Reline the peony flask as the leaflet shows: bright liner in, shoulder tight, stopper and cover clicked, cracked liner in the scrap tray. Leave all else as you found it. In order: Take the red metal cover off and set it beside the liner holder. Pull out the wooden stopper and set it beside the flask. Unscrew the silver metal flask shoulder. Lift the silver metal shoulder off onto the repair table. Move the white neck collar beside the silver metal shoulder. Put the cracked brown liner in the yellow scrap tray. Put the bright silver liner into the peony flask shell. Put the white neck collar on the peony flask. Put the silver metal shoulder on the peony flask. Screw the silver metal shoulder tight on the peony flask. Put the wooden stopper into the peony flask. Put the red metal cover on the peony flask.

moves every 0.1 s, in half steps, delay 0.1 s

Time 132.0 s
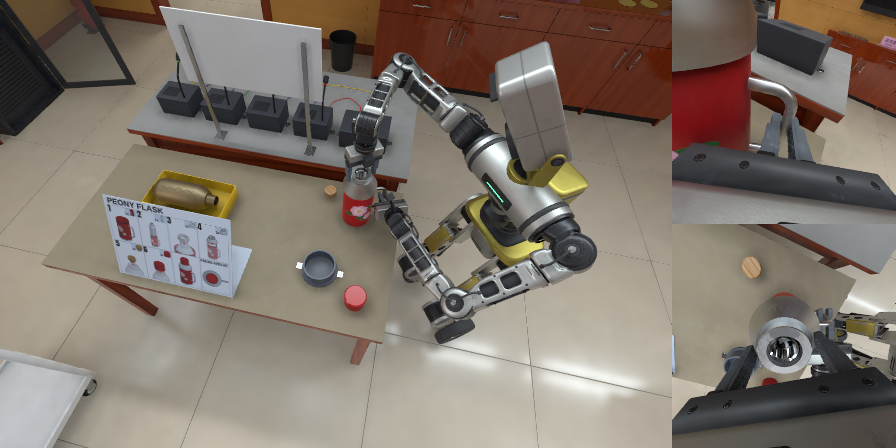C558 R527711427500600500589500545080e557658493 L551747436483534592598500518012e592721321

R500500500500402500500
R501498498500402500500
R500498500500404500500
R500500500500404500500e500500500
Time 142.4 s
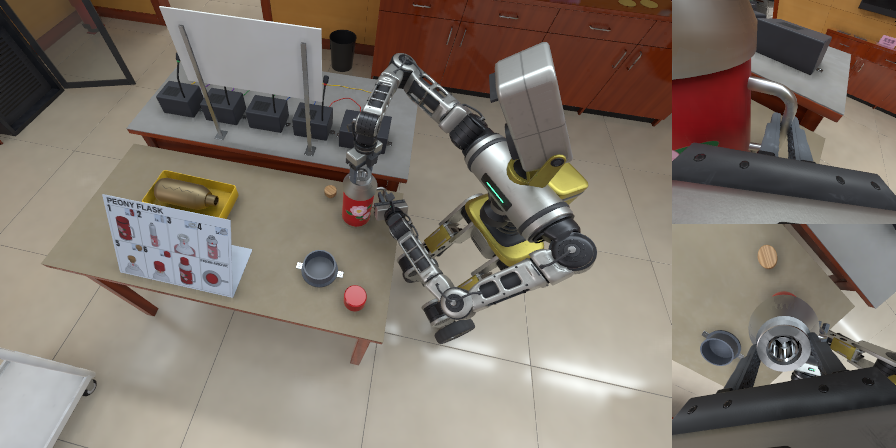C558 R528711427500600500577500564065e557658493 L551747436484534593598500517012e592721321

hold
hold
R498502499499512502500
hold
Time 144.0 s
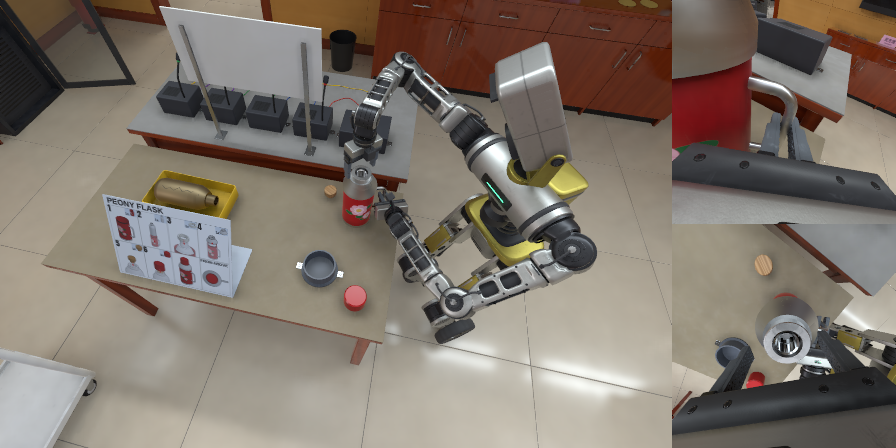C558 R525706429500600500584500554090e558657493 L551747437483534592598500518012e592721321

R447540553500518500500
R445558557500520500500
R449570554500522500500
R453578547500522500485
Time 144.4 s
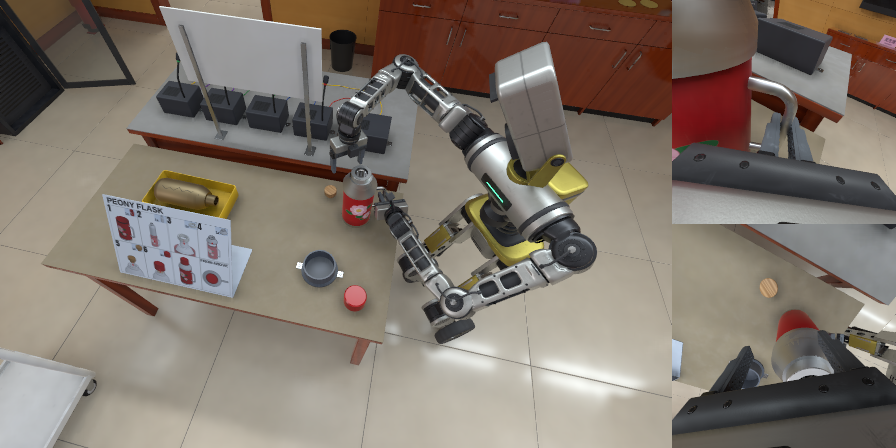C558 R514715441500600500591500541090e560661496 L551747436483534592598500518012e592721321

R460586539502522501500
R465590533502522501500
R470594529499522502500
R477594524499520502500
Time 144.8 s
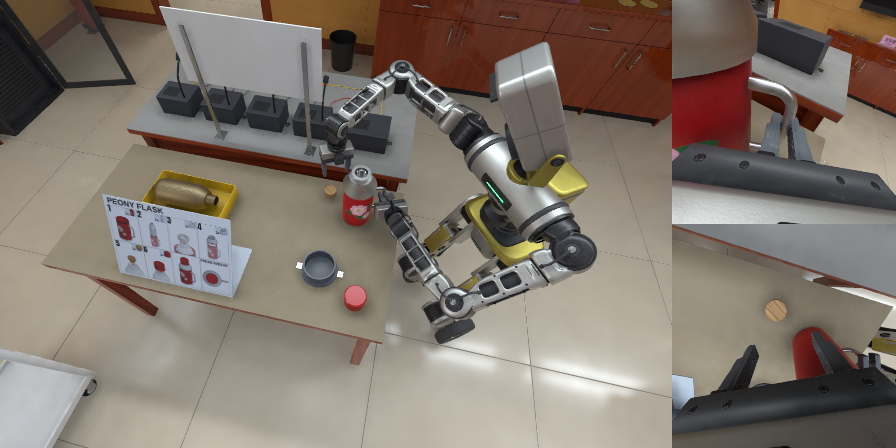C558 R506734449501600500597499525075e559666496 L551747436483534592598500518012e592721321

R482594520500520500500
R487584511500518500500
R493570505499516502500
R496550503501512503500
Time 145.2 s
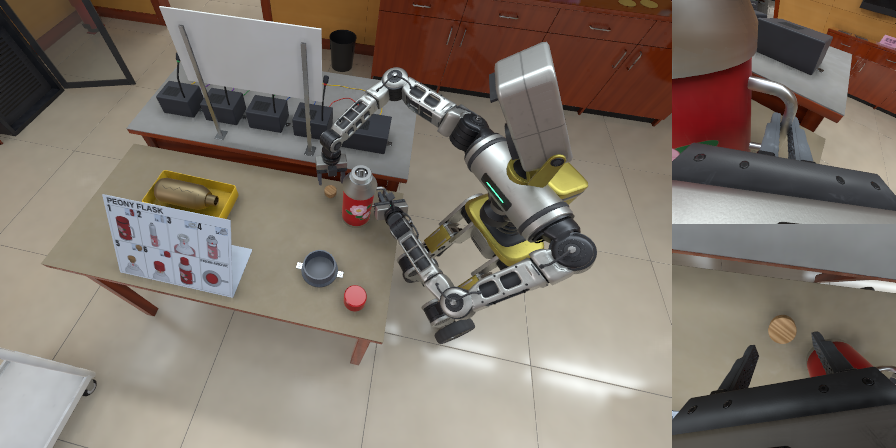C558 R502753453501600500599499511075e555671494 L551747436483534592598500518012e592721321

R499532502
R500516500500502500500
R500506500
hold
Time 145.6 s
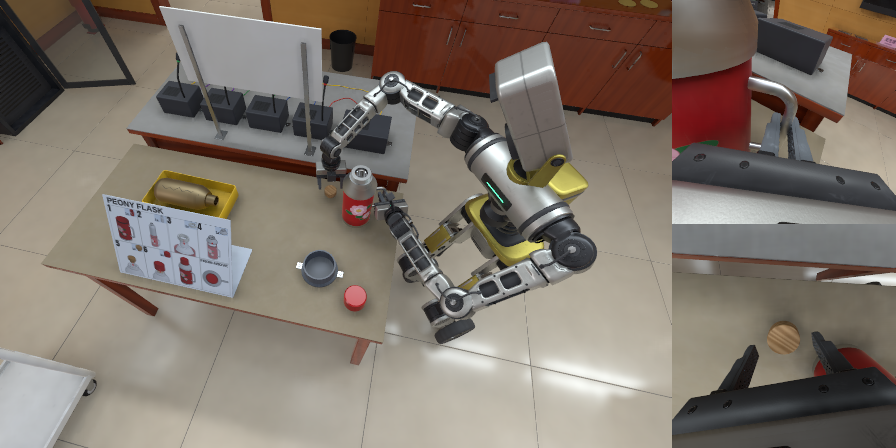C558 R502760453500600500600500507075e554673492 L551747436483534592598500518012e592721321

hold
R501508498
R501518498
R500528500
R500534500
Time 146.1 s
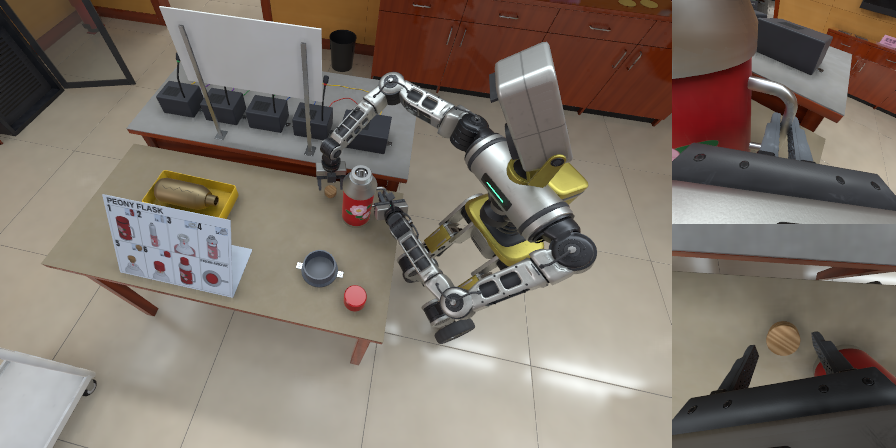C558 R502761453500600500600500507075e553674491 L551747436483534592598500518012e592721321

R500528500
R500518500
R498508499
hold
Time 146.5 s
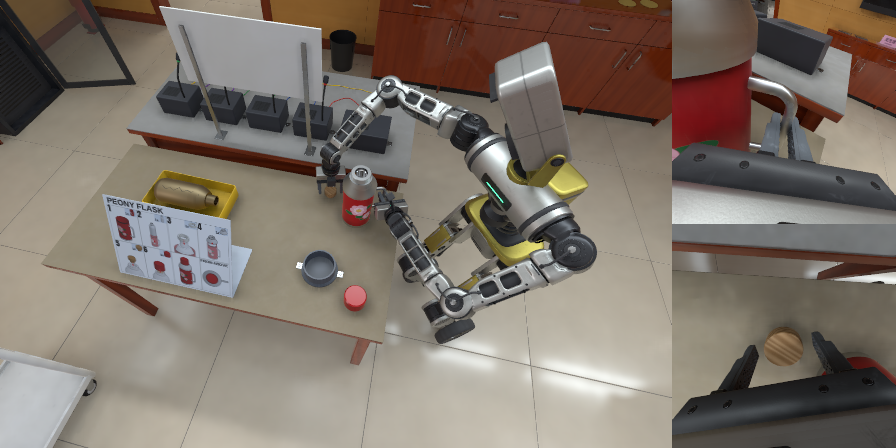C558 R502767453500600500600500507075e552676490 L551747436483534592598500518012e592721321

hold
R502500501500500500460
R502500501500500500460
R500500500500500500464
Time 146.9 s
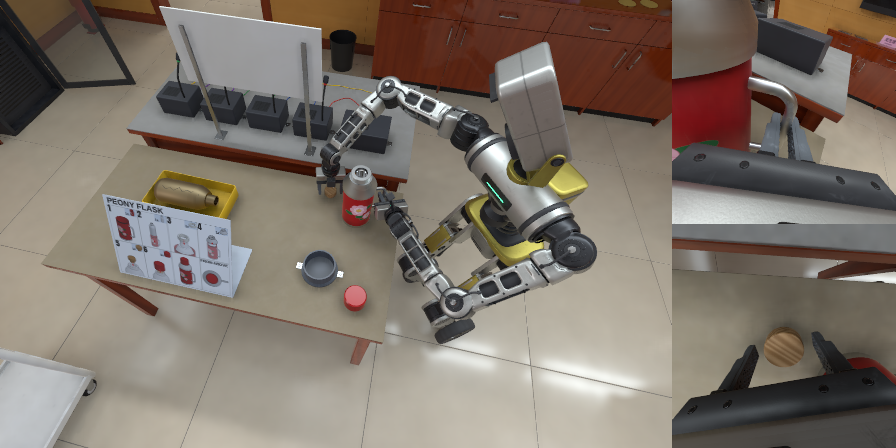C558 R502768453500600500600500507070e552676490 L551747436483534592598500518012e592721321

hold
hold
hold
R500488500
R500474500
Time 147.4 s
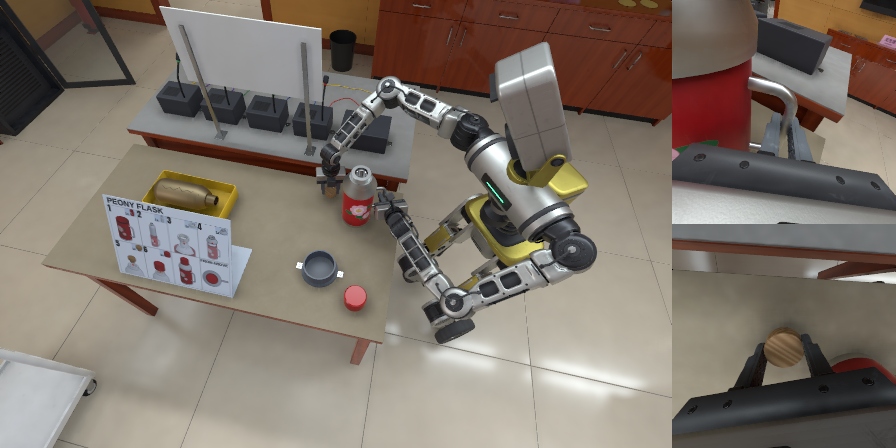C558 R502768453500600500600500507047e552676490 L551747436483534592598500518012e592721321

R500452500e511482513
R500440500e516478513
R500448500e512480511
R500468500
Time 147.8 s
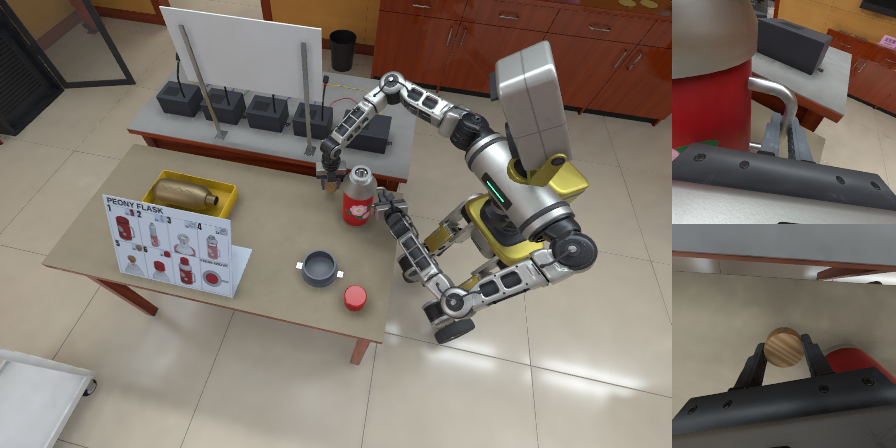C558 R502758453500600500600500507047e554672492 L551747436483534592598500518012e592721321

R500484500
hold
hold
hold
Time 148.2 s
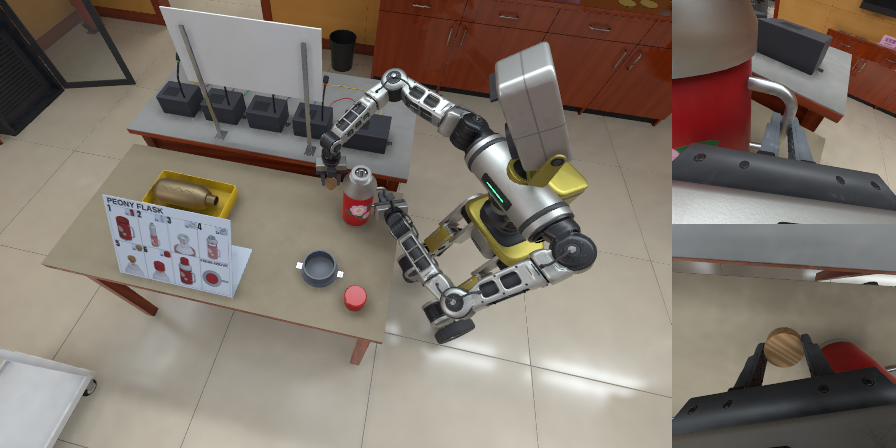C558 R502754453500600500600500507047e555671493 L551747436483534592598500518012e592721321

R501490498
R503476495500496500500
R507454492500490500500
R510434490500486500500
R511416488500484500500
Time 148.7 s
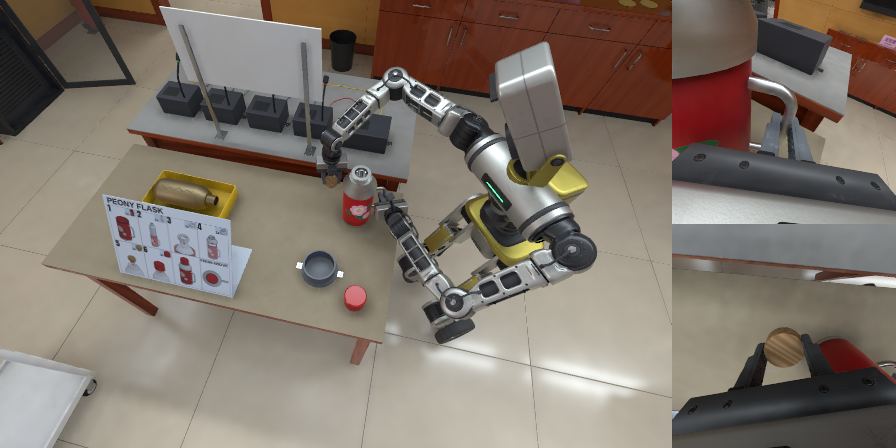C558 R503749452500600500599500511047e556670494 L551747436483534592598500518012e592721321

R511406488500482500500
R511400488500480500500
R514400487501480498500
R516402484501480498500e502470497
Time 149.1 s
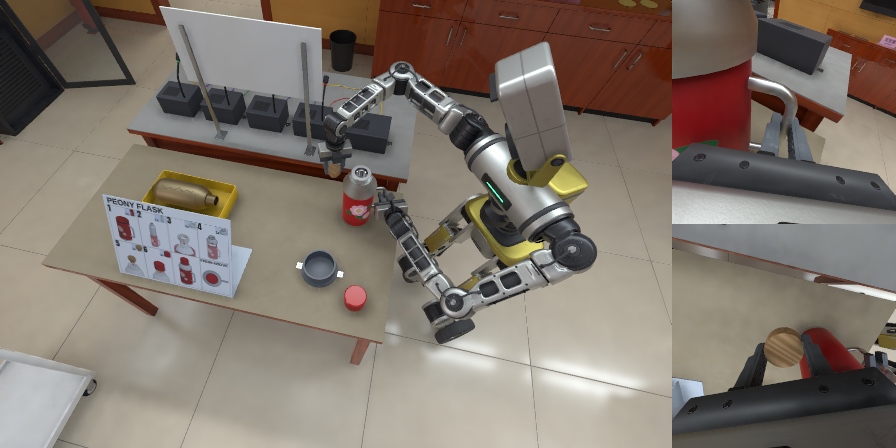C558 R505729449499600500597501524047e560667497 L551747436483534592598500518012e592721321

R519404478501480498500
R528408470500482500500
R538418461500482500500
R548438451500480500500
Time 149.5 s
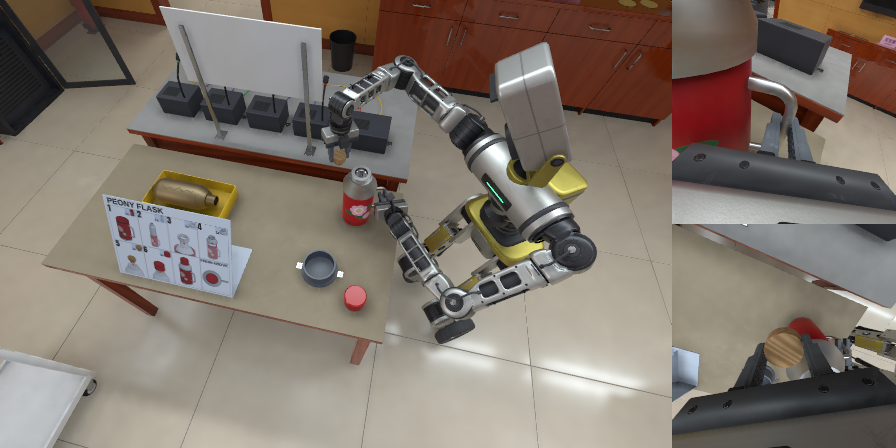C558 R510708445499600500593500538047e560661496 L551747436483534592598500518012e592721321

R555460443501482498500
R554480445501484498500
R548494451498486499500
R538504461498490499500
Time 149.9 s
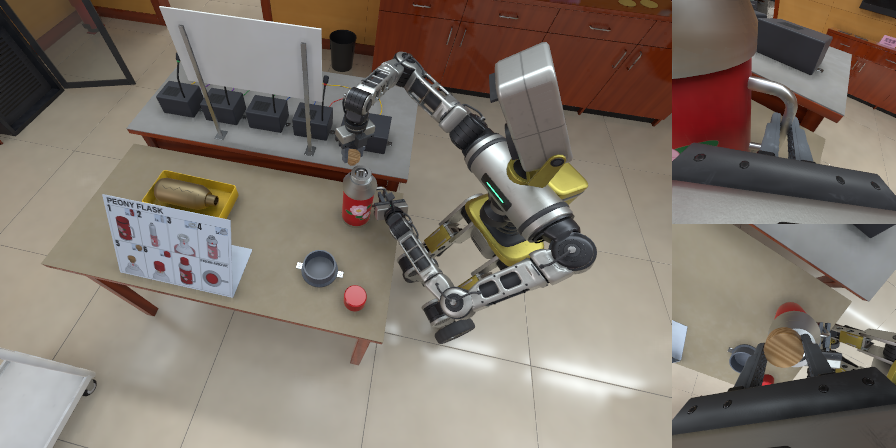C558 R521698434499600501587500550047e558657494 L551747436483534592598500518012e592721321

R528508470498492499500e495490493
R517512482
R507512492500498500500
hold
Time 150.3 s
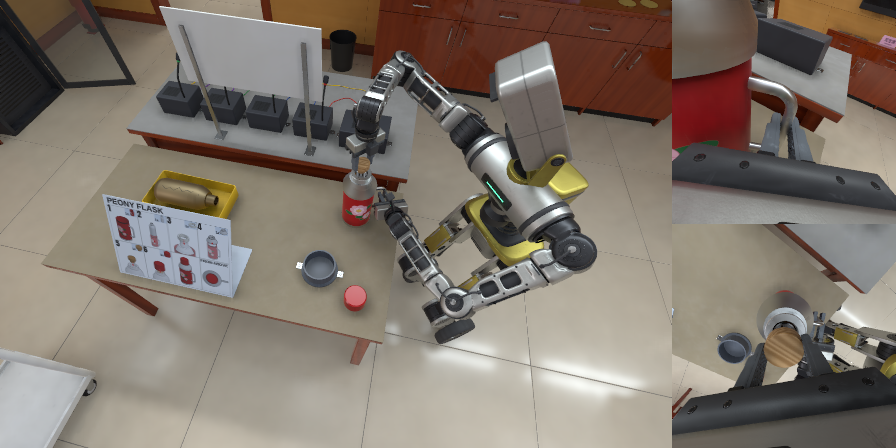C558 R527699427500600500583500555047e557655492 L551747436483534592598500518012e592721321

hold
hold
R500500504
R501502507
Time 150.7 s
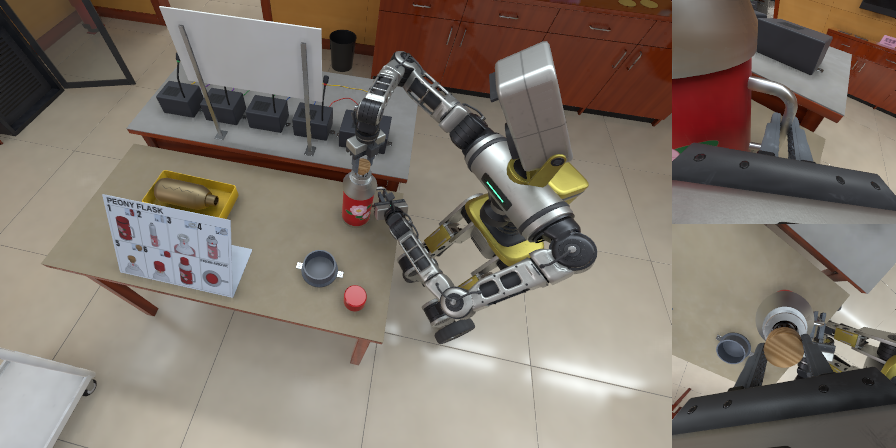C558 R527700427500600500583500556047e557656492 L551747436483534592598500518012e592721321

R500506504
R499508502
R500512500
R500514500
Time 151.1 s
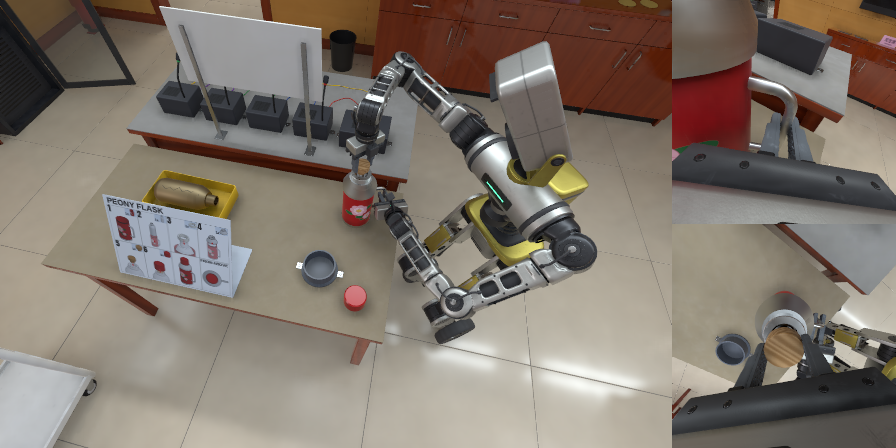C558 R527702428500600500583500556047e557656493 L551747436483534592598500518012e592721321

R500514500
R500512500
hold
hold
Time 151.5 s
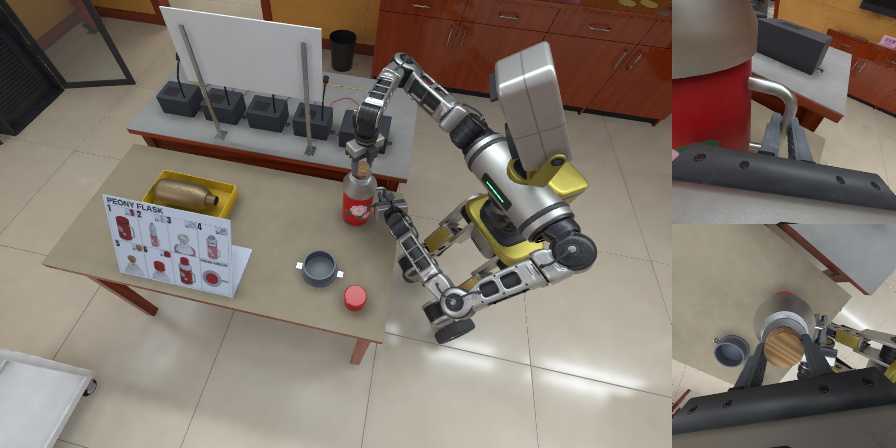C558 R527705428500600500583500556047e557657493 L551747436483534592598500518012e592721321

hold
R502508501
R502514501
R500520500
R498522499
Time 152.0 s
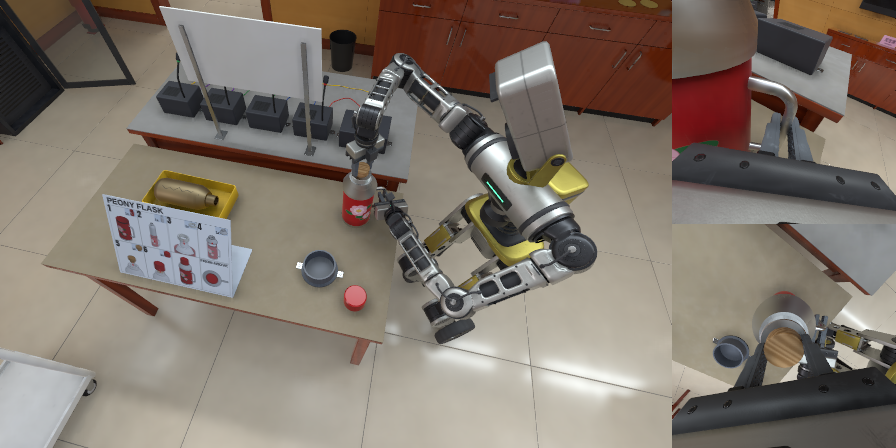C558 R528706428500600500583500556047e557658493 L551747436483534592598500518012e592721321

R500522500
R500526500
R500526500
hold
R500516500
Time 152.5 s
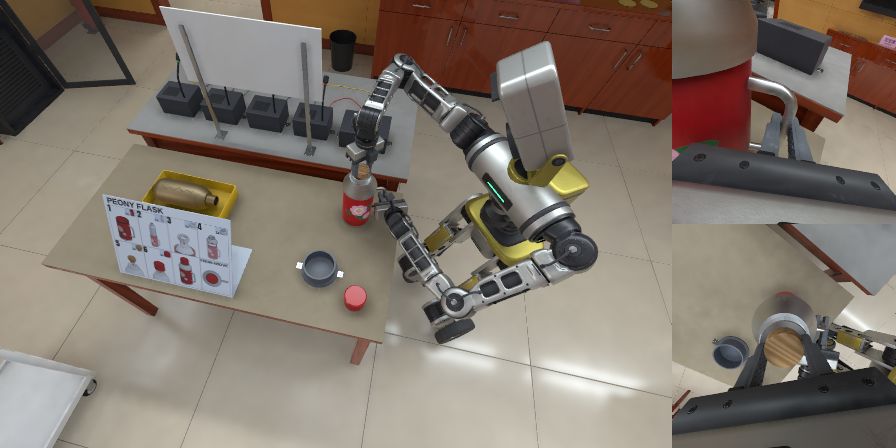C558 R528707428499600500583501555047e557659493 L551747436483534592598500518012e592721322

R500506500
R500500500
R500494500
hold
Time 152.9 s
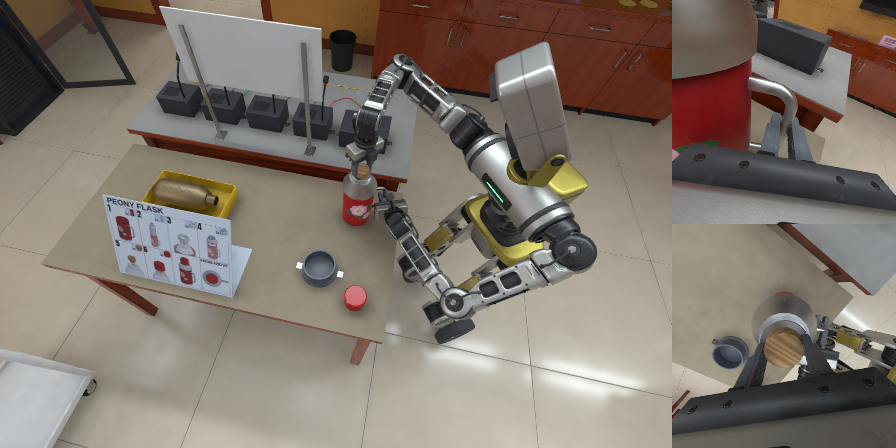C558 R527707428500600500583500556047e557659493 L551747436483534592598500518012e592721321

hold
R500494500500500500528
hold
R500488500
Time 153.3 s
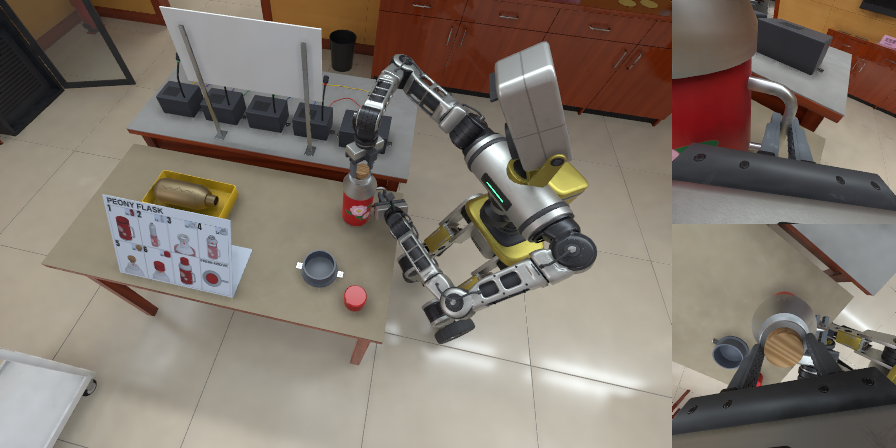C558 R527707428500600500583500556073e557659493 L551747436483534592598500518012e592721321

R500480500
R500472496
R500470488
R500480468e484476475
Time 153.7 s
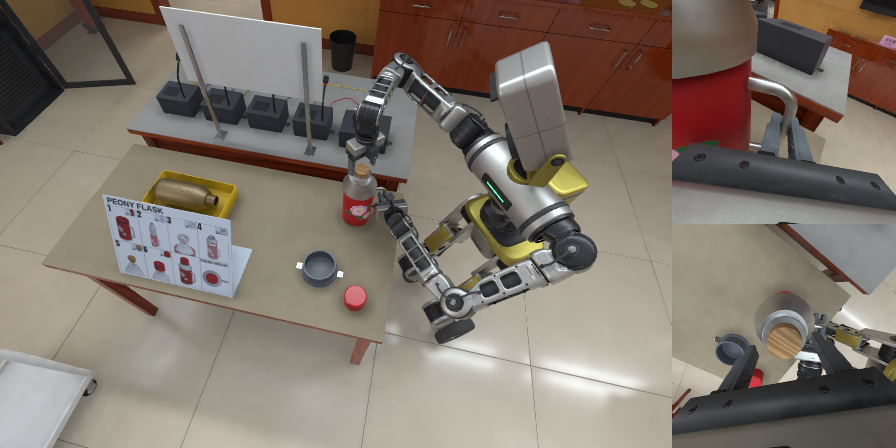C558 R527702427500600500583500556075e557657493 L551747436483534592598500518012e592721321

R497492443500498500525e473468458
R497504420
R495514406500498500500
R497526400500496500500
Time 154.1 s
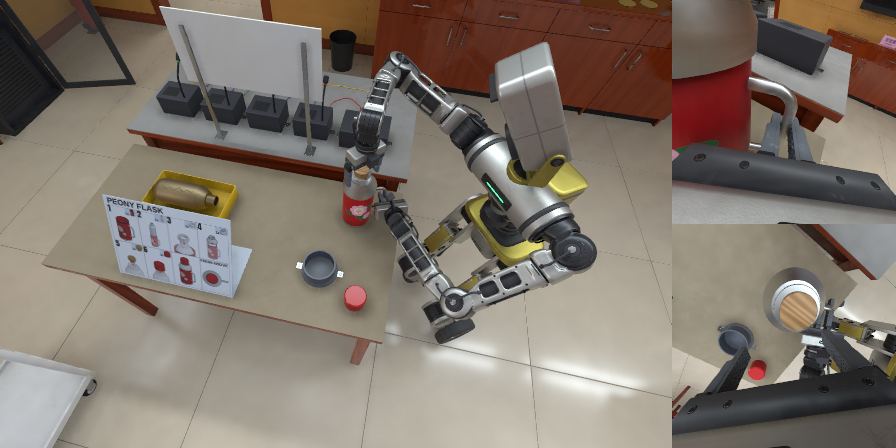C558 R527701414500600500583500556100e551651484 L551747436483534592598500518012e592721321

R495534399
R496542401498496499500e462496412
R496548404e467502411
R496554408499498502500e471512413
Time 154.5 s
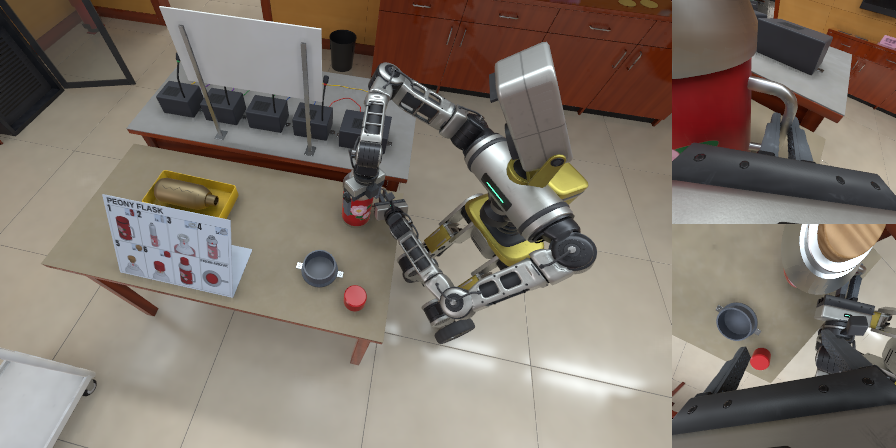C558 R526708392501600501581499559100e542649465 L551747436483534592598500518012e592721321

R495558410499498502500e475522413
R496564413497496501500e482526414
R494568416
R495570419499496502500
